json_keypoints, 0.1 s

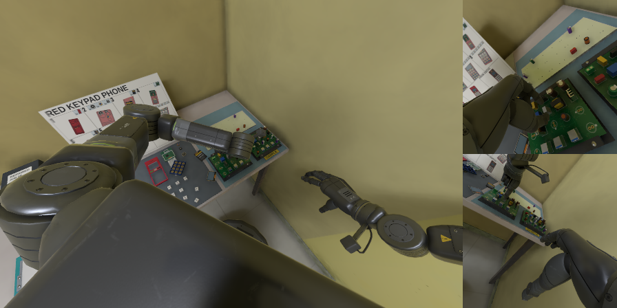R 330 -148 905, 19 23 -95, 63 72 30, 96, tips 15 -12 123, 21 106 124, 4 106 125, -13 107 122, -28 104 102. L 378 207 850, 0 1 -100, -50 -86 -1, 11, tips 15 -27 124, 15 -63 126, 7 -44 66, -10 -41 57, -22 -40 52. Base. Head 26 57. Camera 59 30 1424, 48 24 -85, 44 -90 -1
{"right": {"points": [306.4, -175.2, 1019.5, 293.3, -189.7, 887.7, 366.2, -106.3, 922.3], "thumb": [15.0, -12.0, 123.1], "index": [21.1, 105.7, 124.2], "middle": [4.0, 106.3, 125.3], "ring": [-12.5, 106.7, 121.6], "little": [-28.1, 104.4, 102.2]}, "left": {"points": [377.8, 205.7, 969.9, 370.4, 193.9, 849.6, 386.1, 220.8, 850.1], "thumb": [15.1, -27.4, 124.3], "index": [15.3, -62.7, 125.9], "middle": [6.8, -44.2, 65.7], "ring": [-10.1, -41.0, 57.1], "little": [-21.8, -40.3, 52.1]}, "base": [0.0, 0.0, 0.000], "head": [0.450, 0.999]}

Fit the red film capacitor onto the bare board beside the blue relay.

{"right": {"points": [306.6, -175.2, 1019.4, 293.4, -189.8, 887.6, 366.3, -106.4, 922.1]}, "left": {"points": [383.4, 206.6, 985.1, 376.3, 195.6, 864.9, 391.1, 221.1, 865.3], "thumb": [15.1, -29.4, 124.3], "index": [15.1, -64.5, 126.0], "middle": [6.8, -42.2, 70.7], "ring": [-10.2, -40.3, 61.9], "little": [-21.0, -39.2, 56.1]}, "base": [-0.1, 0.0, 0.000]}
